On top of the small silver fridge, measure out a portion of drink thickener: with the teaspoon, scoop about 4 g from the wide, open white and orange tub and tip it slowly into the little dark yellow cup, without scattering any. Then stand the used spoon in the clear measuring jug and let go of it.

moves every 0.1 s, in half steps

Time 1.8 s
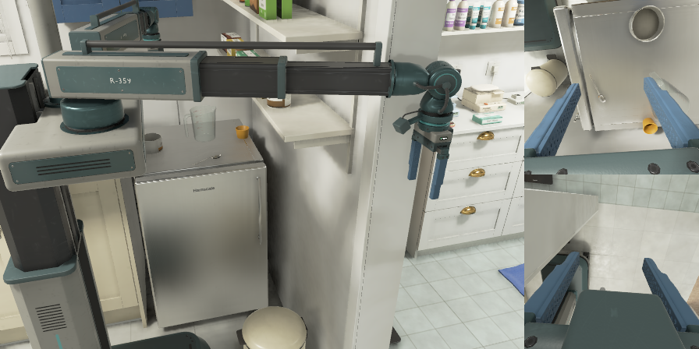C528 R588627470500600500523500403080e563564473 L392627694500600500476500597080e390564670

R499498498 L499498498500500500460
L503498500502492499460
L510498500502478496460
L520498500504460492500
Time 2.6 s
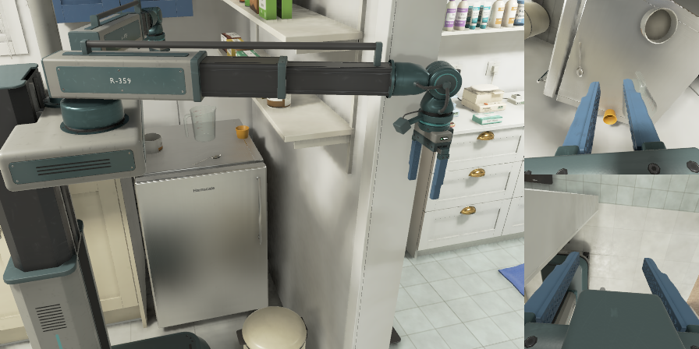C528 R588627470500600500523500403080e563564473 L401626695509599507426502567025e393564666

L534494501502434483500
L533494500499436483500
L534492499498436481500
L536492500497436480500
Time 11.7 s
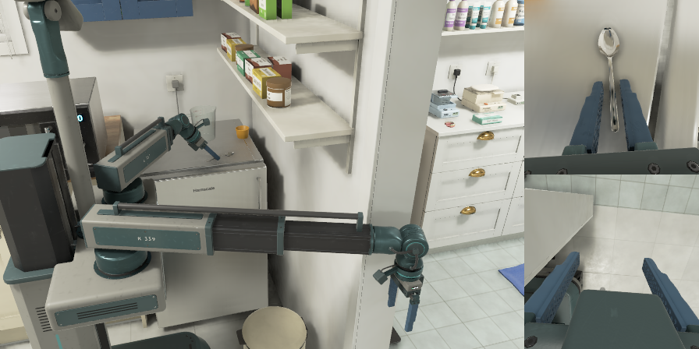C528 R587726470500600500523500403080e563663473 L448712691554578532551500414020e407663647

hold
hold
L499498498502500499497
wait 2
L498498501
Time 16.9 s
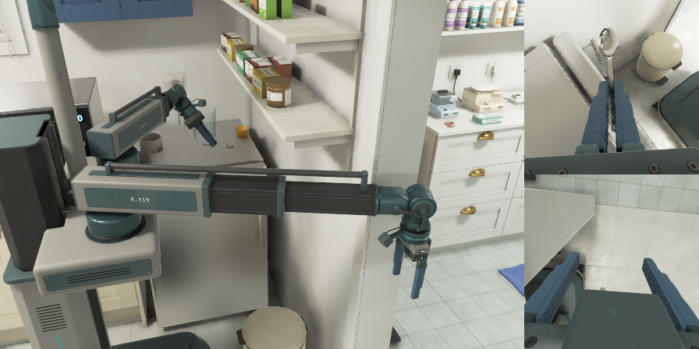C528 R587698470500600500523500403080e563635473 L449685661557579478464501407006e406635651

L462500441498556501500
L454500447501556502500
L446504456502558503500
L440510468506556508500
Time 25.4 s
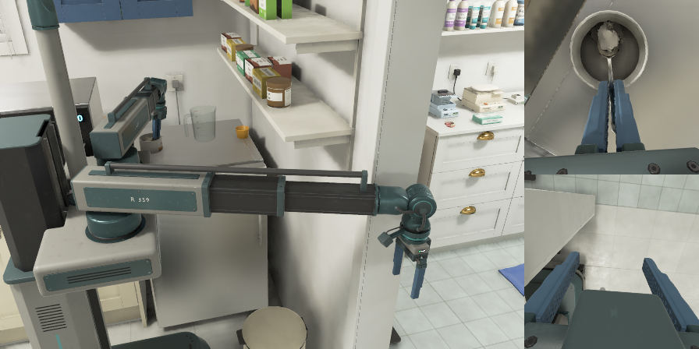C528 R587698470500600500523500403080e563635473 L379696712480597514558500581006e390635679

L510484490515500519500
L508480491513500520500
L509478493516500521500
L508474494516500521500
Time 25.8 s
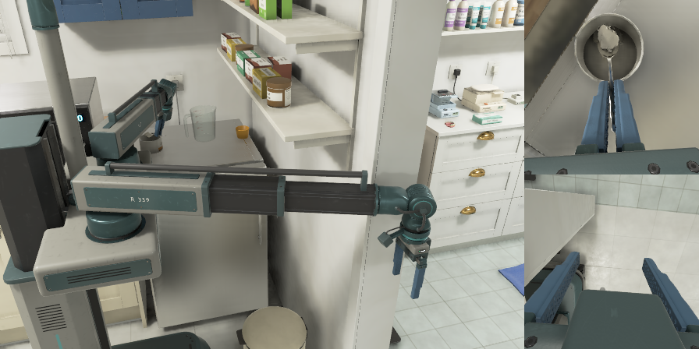C528 R587698470500600500523500403080e563635473 L381692711467591524558500581006e398635671

L505472494514500522500
L504472495513500520500
L502474496514500517500
L502476496511500514500
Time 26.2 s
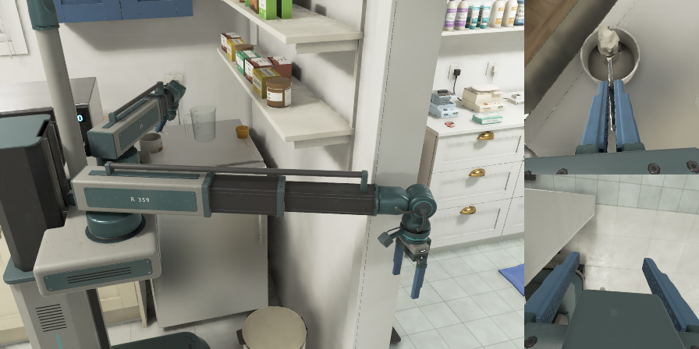C528 R587698470500600500523500403080e563635473 L383687710454582533558500581006e406635665

L500480497509500511500
L500486500506500508500
L497492500
hold
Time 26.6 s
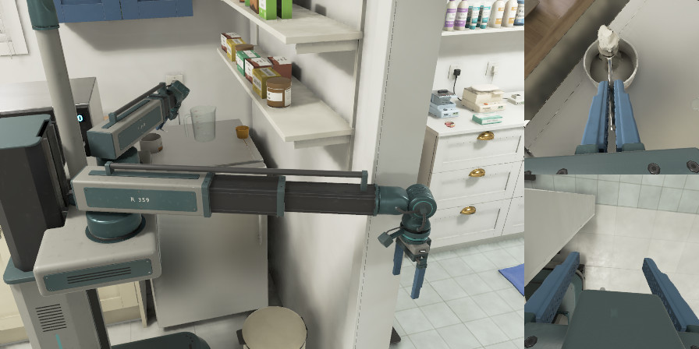C528 R587698470500600500523500403080e563635473 L383684710449578537558500581006e408635663

hold
hold
hold
L502498499
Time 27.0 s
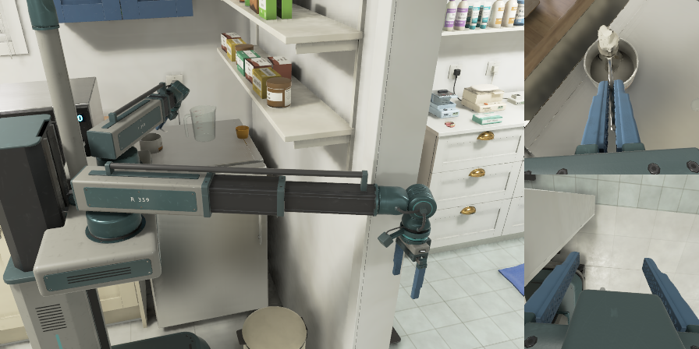C528 R587698470500600500523500403080e563635473 L383684710449578537558500581006e408635663

L510498497
L522500493
L537500489499500498500
L550500486499502498500
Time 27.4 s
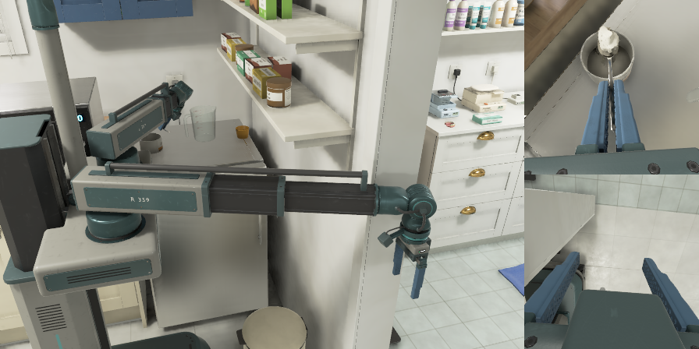C528 R587698470500600500523500403080e563635473 L388684708449578537558500581006e412635662

L566500487499506498500
L575500489499508498500
L582502492499510498500
L582502495499512498500
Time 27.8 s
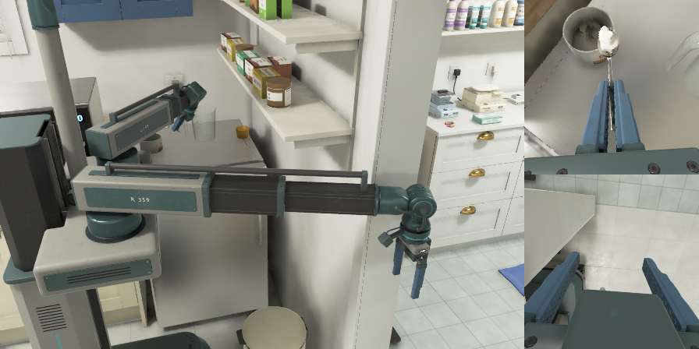C528 R587698470500600500523500403080e563635473 L402685706451579538562500579006e424635659

L582502497499514498500
L584502500499516498500
L584502503499518498500
L583500506499520498500
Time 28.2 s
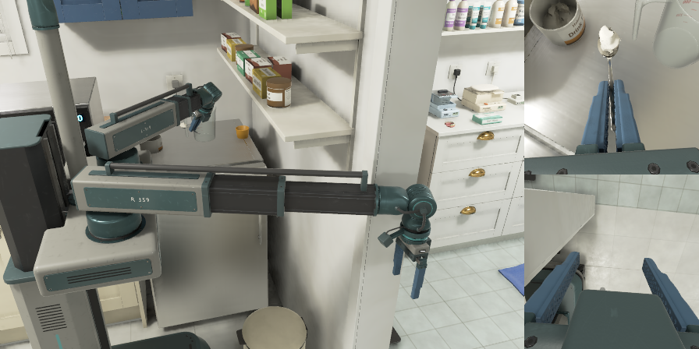C528 R587698470500600500523500403080e563635473 L423685706458580543571500570006e436635658

L583500509499522498500
L584502510498522497500
L584502513498524497500
L582500517499526498500
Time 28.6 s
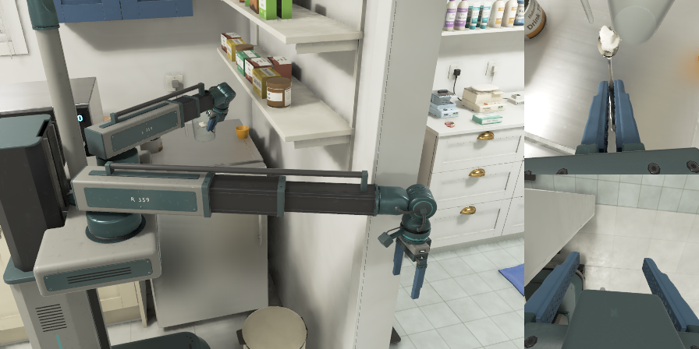C528 R587698470500600500523500403080e563635473 L442686709466581548582500557006e448635658

L580500524499528498500
L581500529499528498500
L577500537499530498500
L574500543499532498500
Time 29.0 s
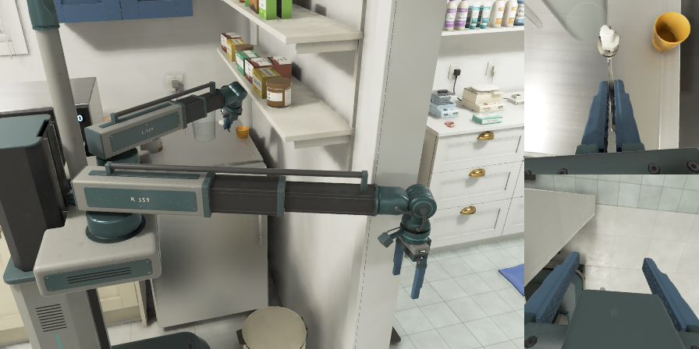C528 R587698470500600500523500403080e563635473 L459686715478581553593501538006e458635662

L566500552499534498500
L555500558499532498500
L539500556499528498500
L525498552499524498500
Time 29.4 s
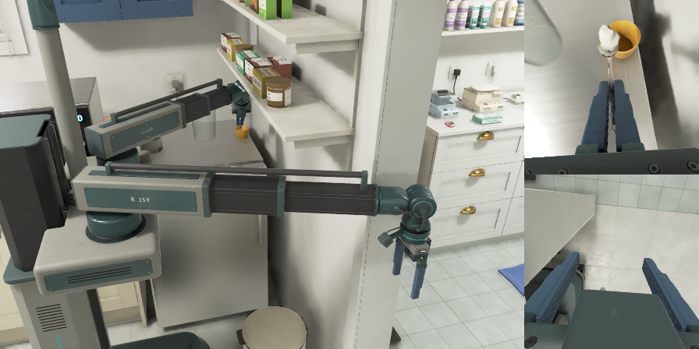C528 R587698470500600500523500403080e563635473 L472687727491583556599501515006e462635673

L512498541499518498500
L505498529499512498500
L501496514502506499500
hold
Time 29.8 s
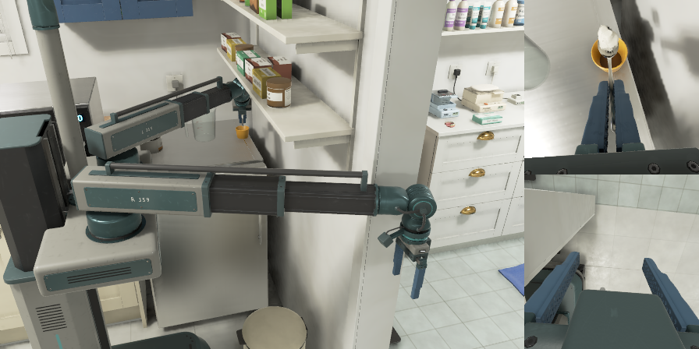C528 R587698470500600500523500403080e563635473 L474687734497583556600500505006e462635679

hold
hold
hold
L497504500494500499500
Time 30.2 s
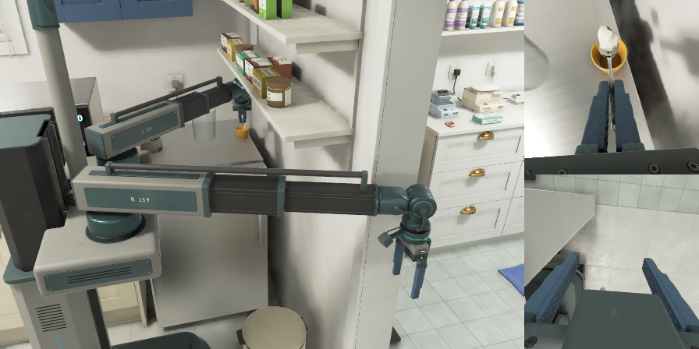C528 R587698470500600500523500403080e563635473 L474687734497583556600500505006e461635679

L498512501488500497500
L498518504481498492500
L498522504476496488500
L498522504475494487500
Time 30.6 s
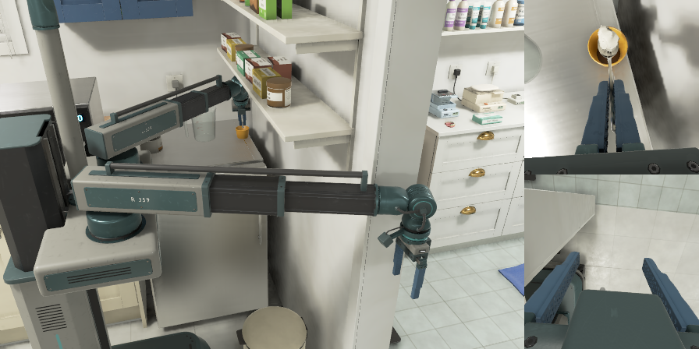C528 R587698470500600500523500403080e563635473 L474691734500588547600496507006e460635686

L498518504475494487500
L498514504478492484500
L499508506479492483500
L501506504481490482500
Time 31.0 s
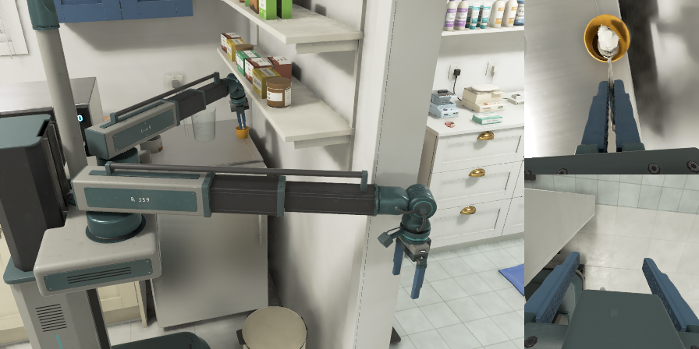C528 R587698470500600500523500403080e563635473 L474695736509595528598486514006e456635697

L501502504482488484500
L501498504484486482500
L501496504485484481500
L501494504486484483500
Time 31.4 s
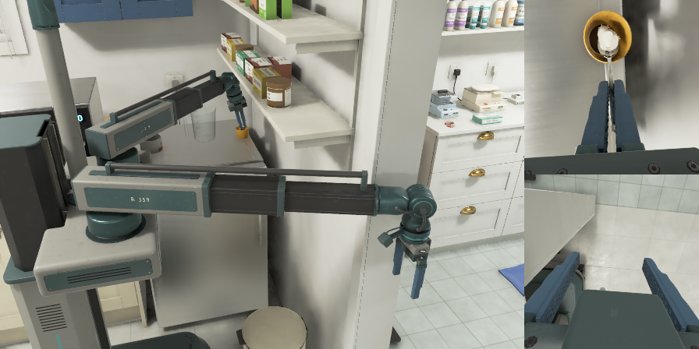C528 R587698470500600500523500403080e563635473 L475696737520596517593476527006e451635704

L502494506488484484500
L502492506488484484500
L501490504488484484500
L501490504488484484500
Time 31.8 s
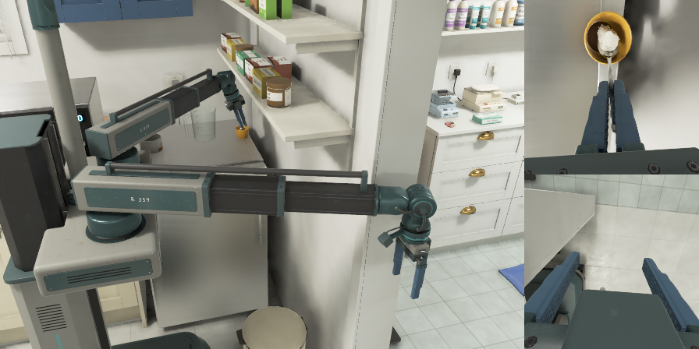C528 R587698470500600500523500403080e563635473 L476695738529595511586469541006e447635709

L501490504489482486500
L501490504490482487500
L500488503490484487500
L500488503490484487500
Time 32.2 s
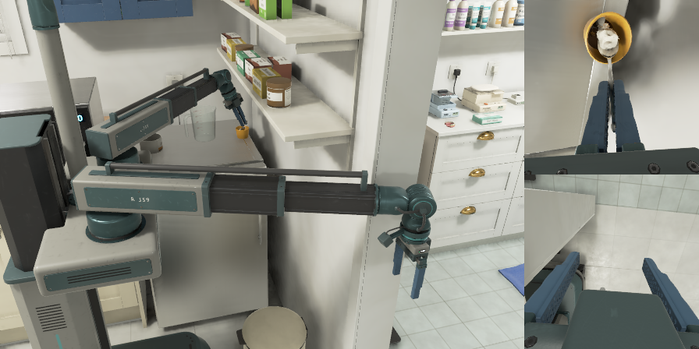C528 R587698470500600500523500403080e563635473 L476693740538592508576464554006e443635712

L501488504491484489500
L502488503491484489500
L501488504490484490500
L499488506490484490500
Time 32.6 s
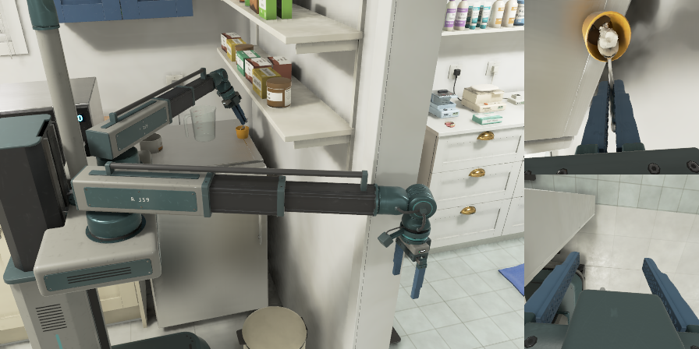C528 R587698470500600500523500403080e563635473 L477692741544590506566463566006e440635714

L499490506490486490500
L501490504488486491500
L501490504488486491500
L499490506489488493500
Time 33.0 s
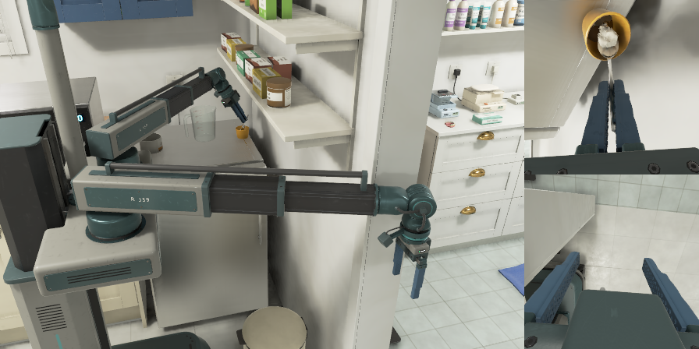C528 R587698470500600500523500403080e563635473 L477690742549587504556465575006e438635716

L498490504489488493500
L498490504489488493500
L499490506489490493500
L498490507489490493500
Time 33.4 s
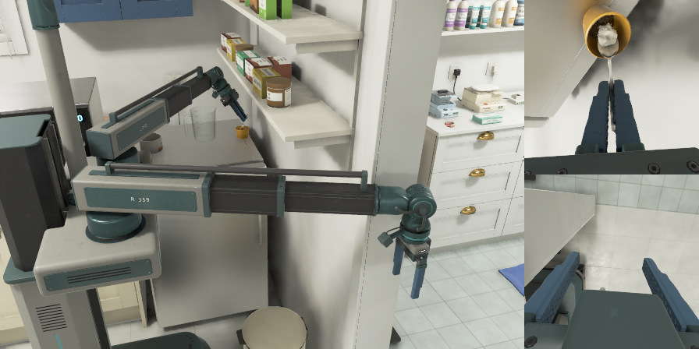C528 R587698470500600500523500403080e563635473 L477689743553585501547469583006e436635719

L496490505489490493500
L498488504491490492500
L498488504492490493500
L498488504494490492500
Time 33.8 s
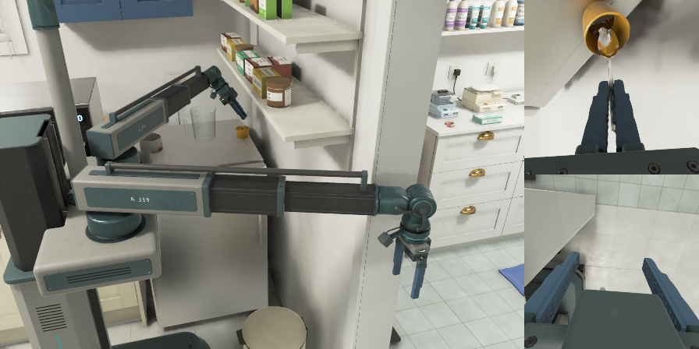C528 R587698470500600500523500403080e563635473 L477687745557582499539473588006e434635722

L497488502494488492500
L497488502494488492500
L497488502497488492500
L497488502497488492500
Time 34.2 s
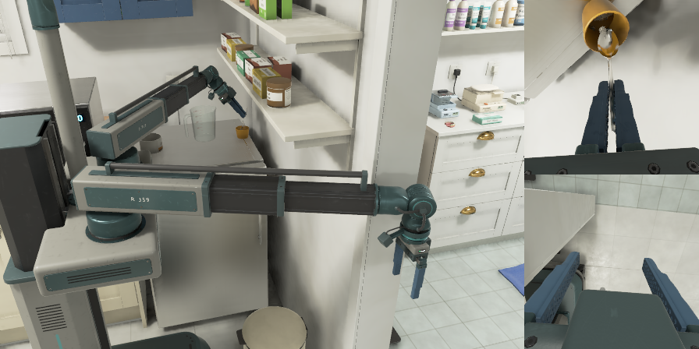C528 R587698470500600500523500403080e563635473 L477685746561579501530475592006e431635721

L497488502497488492500
L497488502498488494500
L498488501498488494500
L497488500498488494500
